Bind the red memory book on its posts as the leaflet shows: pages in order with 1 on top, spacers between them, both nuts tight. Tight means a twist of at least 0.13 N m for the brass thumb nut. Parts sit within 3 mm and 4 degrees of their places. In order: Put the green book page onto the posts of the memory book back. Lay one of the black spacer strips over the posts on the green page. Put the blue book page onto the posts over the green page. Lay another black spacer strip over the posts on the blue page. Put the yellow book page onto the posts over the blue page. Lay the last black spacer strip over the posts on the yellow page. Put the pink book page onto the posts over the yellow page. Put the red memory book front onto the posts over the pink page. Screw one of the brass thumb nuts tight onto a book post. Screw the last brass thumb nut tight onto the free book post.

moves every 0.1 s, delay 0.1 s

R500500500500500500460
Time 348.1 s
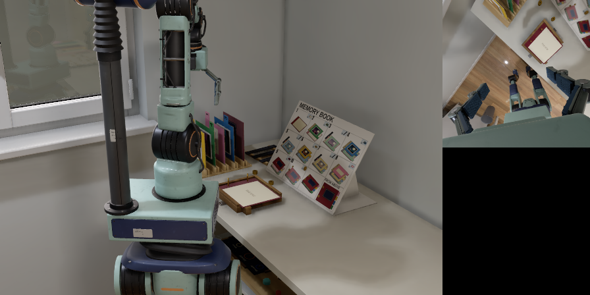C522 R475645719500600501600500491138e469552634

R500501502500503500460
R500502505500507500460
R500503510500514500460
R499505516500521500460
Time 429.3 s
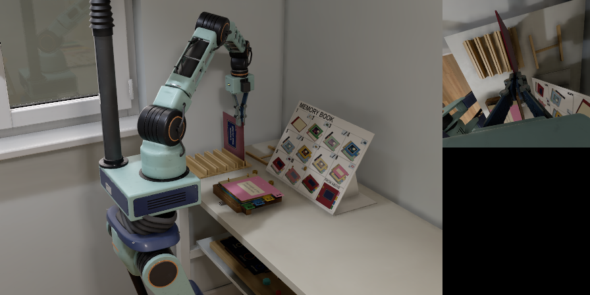C522 R516687794502600502587497549002e492584714

hold
hold
hold
R499490500
R499478498500500501500
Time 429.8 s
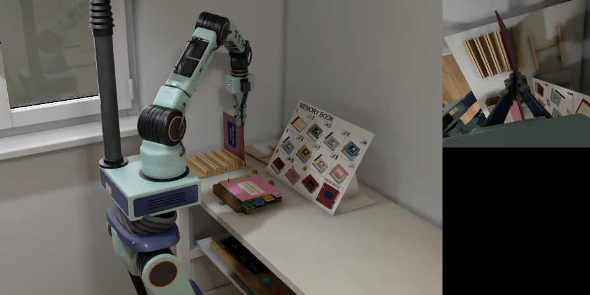C522 R516686794502600502587497549002e491584714

R499463491501503504500
R499459481502507509500
R501476466504512515500
R501501455506516520500
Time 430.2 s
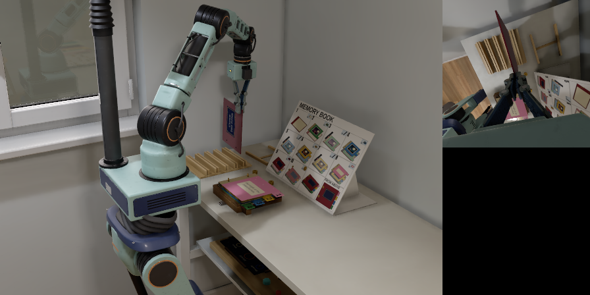C522 R515671788493600505591504542002e491577707

R502513450506518522500e518485458
R501516450506519522500
R501517450506519523500
R502516450506519523500
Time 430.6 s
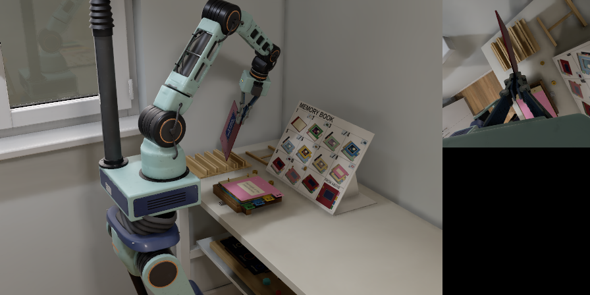C522 R516677767466591521593531518002e499570689

R502516451505518522500
R501516451505518522500
R501516451506518522500
R502515450506518522500
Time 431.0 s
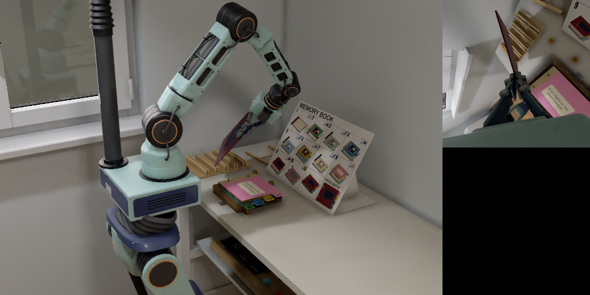C522 R516683747448576539582557499002e509571672

R502515451506518522500
R503516451506518522500
R503515451506518522500
R503515451506518521500
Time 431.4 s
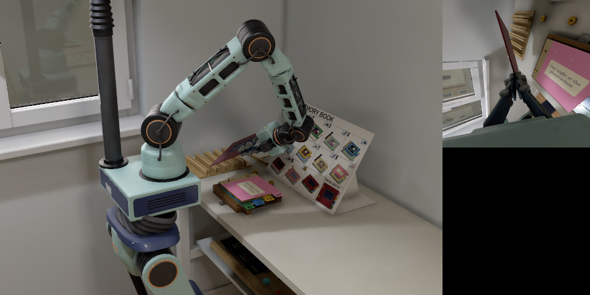C522 R518691723441548564553584485002e521580653

R503516451506518521500
R503517452506517521500
R502521458505515519500
R501525468503511514500
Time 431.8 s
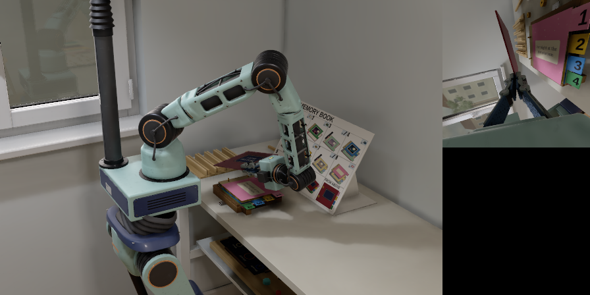C522 R519699701450523583519597484002e530597632

R501525482501506508500
R501522494
R500513500500500500500
hold
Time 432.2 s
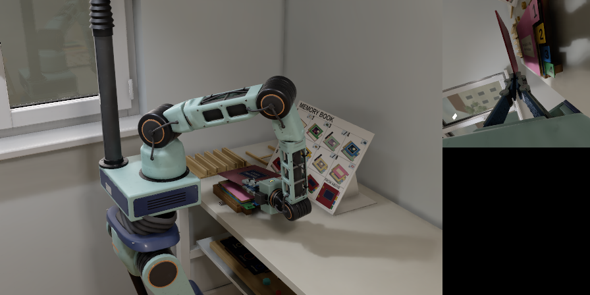C522 R519709694454516587507599485002e534611622

hold
hold
R501505501
R501510501
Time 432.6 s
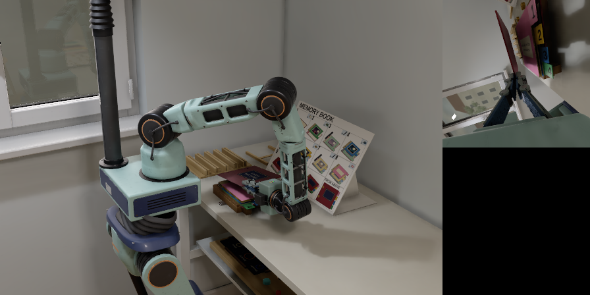C522 R519709695455516588507599485002e534612622

R501511501
R501511500
R500509500
R500507500
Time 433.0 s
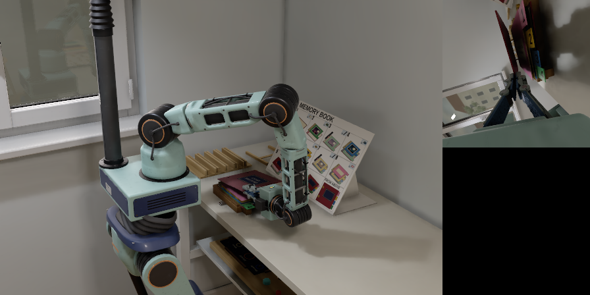C522 R520714695454516587507599486002e535617622

R500504500
hold
hold
hold
R501501500501500501500
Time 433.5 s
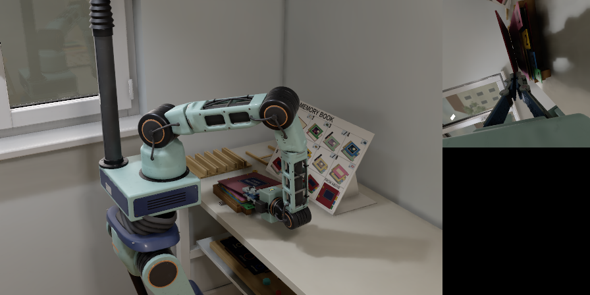C522 R520716695454516587507599485002e536618622

R501503500501500501518
R500503499
hold
hold
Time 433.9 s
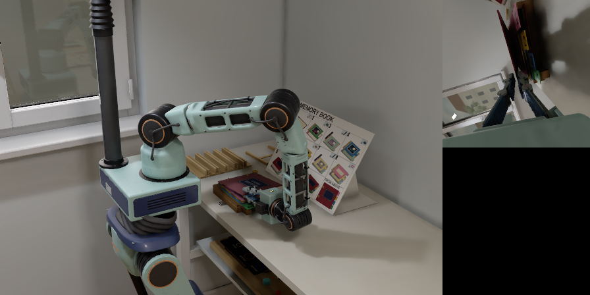C522 R520716695454515588507599486015e536620622

hold
hold
R502500497e501500502
R504501493e501501501
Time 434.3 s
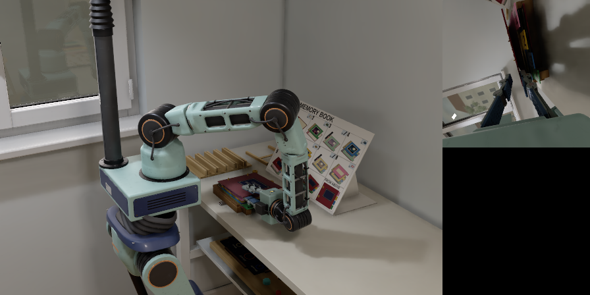C522 R520717695454515588507599486024e536620622

R503507494
R502510496
R504508492
R507502486
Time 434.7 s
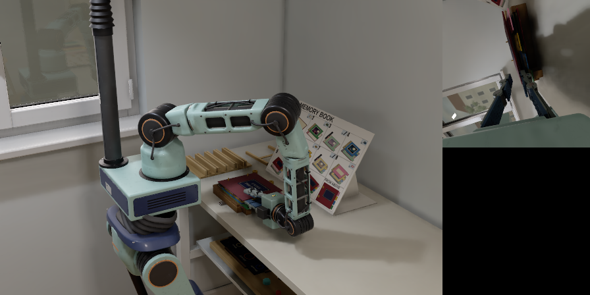C522 R521719692454515588507599486024e537623622

R507488485
R506474491501499498516
R503470507503490492500
R502473524506480485500
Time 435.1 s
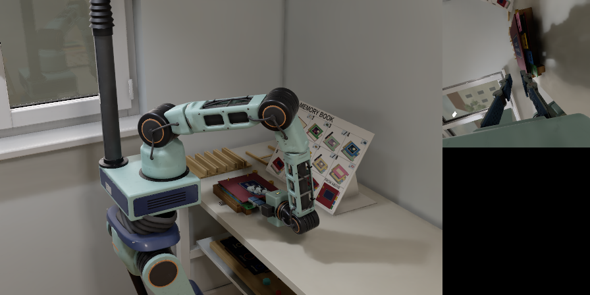C522 R524713687453516587510599487029e535618620

R501485538508473478500
R500497544509469474500
R500502546510467473500
R501503547510467474500
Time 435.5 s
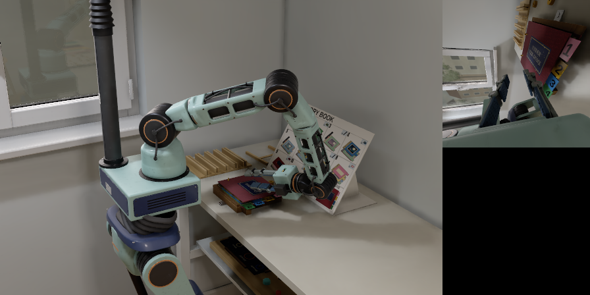C522 R525707704427528563544589511040e538611636

R501503547510468473500
R501503546510468473500e493486557
R502503546510468473500
R502503547509468473500
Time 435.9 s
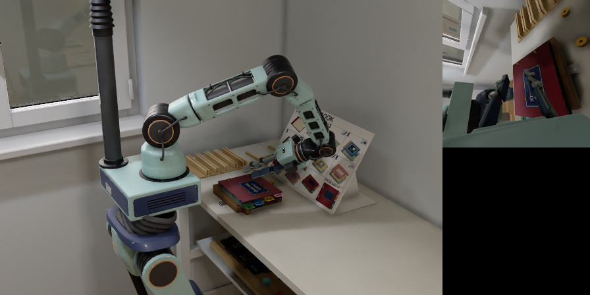C522 R525708725420553529559563550040e538607661

R502503546509468472500
R503503546510468472500
R503503547510467473500
R504503548510467473500
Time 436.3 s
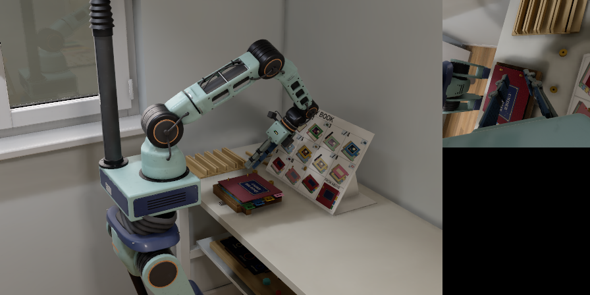C522 R526710745441580502544530585040e530601683

R504503548510468472500
R504502546510468473500
R503502542509471476500
R503502537508475479500
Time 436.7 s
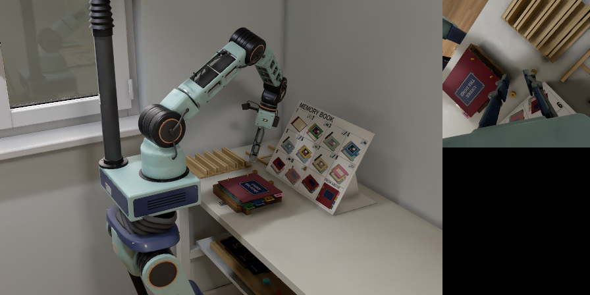C522 R528710767478598495504506600040e518595700

R503502526506482484500
R502501514504490490500
R502501506502495496500
R501501501501499499500
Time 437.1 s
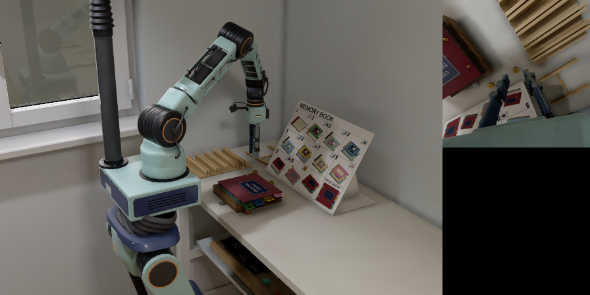C522 R528711777500600500480500598040e509591707

hold
hold
R500500499
hold
R500506499500501500496
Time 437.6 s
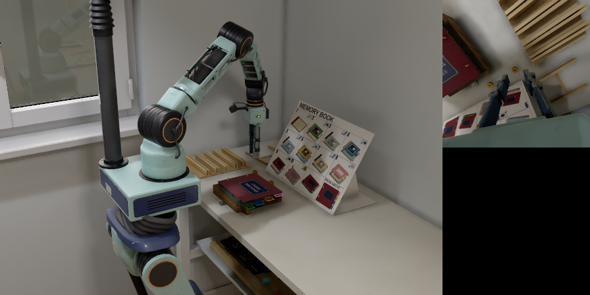C522 R529711777500600500480500598040e509591707

R501517498500504500500
R502526497499506500500
R502531498500506500500
R501530498500504500500
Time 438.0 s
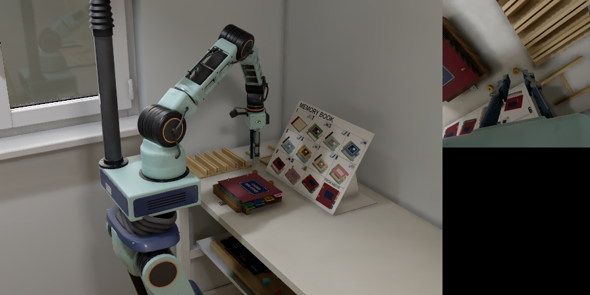C522 R529717776500600500485500599036e510594709

R500526499500502500500
R500517500
R500507500
hold
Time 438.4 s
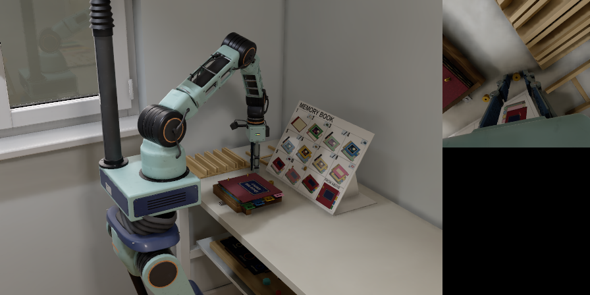C522 R529729776500600499489501599036e512601712

hold
R500500500500500500464
hold
hold
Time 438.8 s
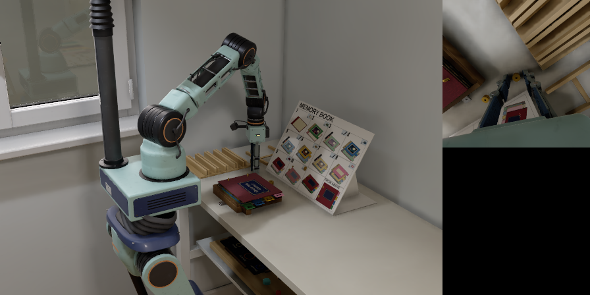C522 R529729776500600500489500599034e511601713

hold
hold
hold
hold
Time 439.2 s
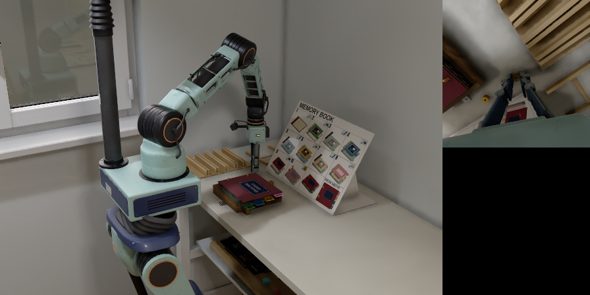C522 R529729776500600500489500599018e511601713

hold
R500491500
R500481499500498500500
R496474493500490500500
R491472485500480500500
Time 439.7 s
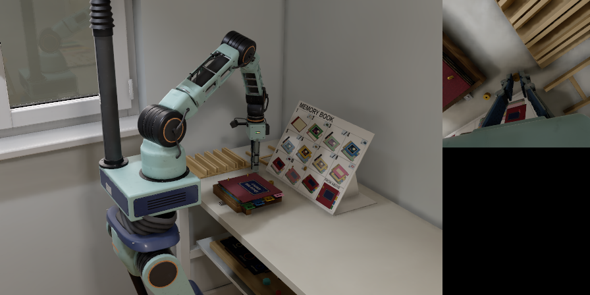C522 R529725776500600500488500599018e511598711

R485476475500469500500
R479482465500462501500
R475483458499461501500
R473481454499463501500
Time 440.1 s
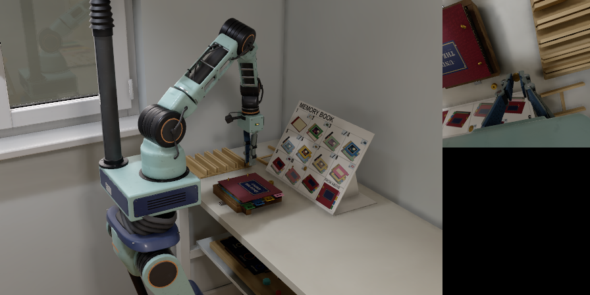C522 R523715765501600500447500585018e510586700

R472481451499465501500
R472482451499468501500
R474485455499472501500e484474468
R477489461499477501500e489481472
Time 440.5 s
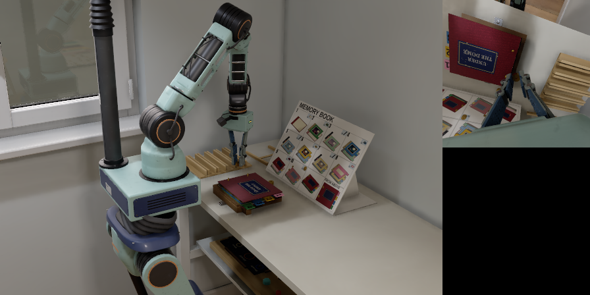C522 R511706744501600501411501546018e505572684

R484499474499485501500e501494480
R492508486499492501500
R497508495
R499502499
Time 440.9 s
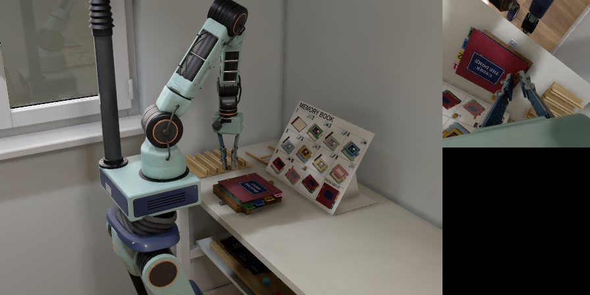C522 R504705732501600500402501522018e503568676

hold
hold
R500507503
R500513506
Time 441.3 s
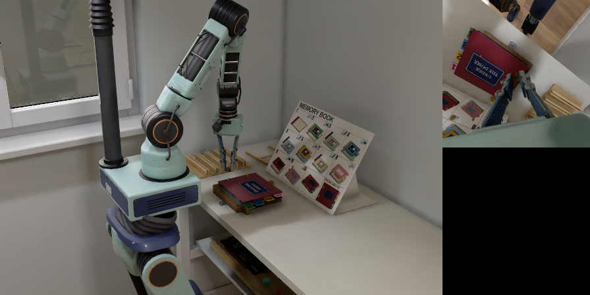C522 R503706732500600500402500522018e504568676

R500515507
R500514506
R501512504
R500509501
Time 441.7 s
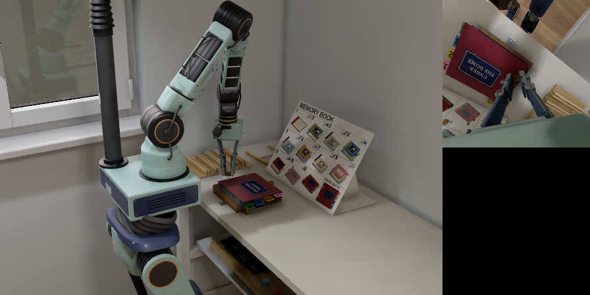C522 R503712734500600499402500522018e507572681

R500508500
R500507500
hold
hold
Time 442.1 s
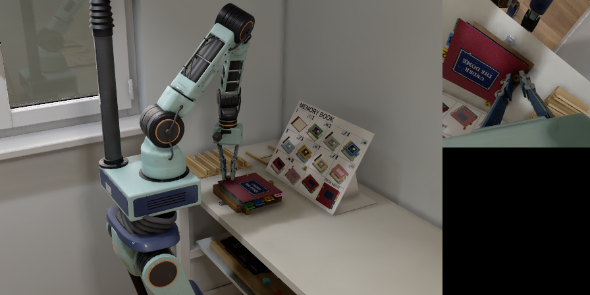C522 R503716734500600499402500522018e508574684

R500501500500523500500
R500501500500547500500
R500502500500555499500
R499501500500554499500
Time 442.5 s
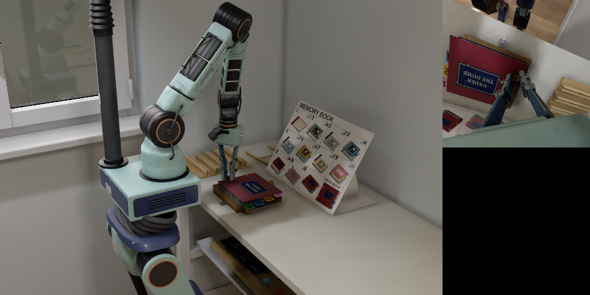C522 R503716735500600500415500553018e506573685

R500501500500541499500
R500501500500526499500
R500501500500520500500
R500501500500519500500
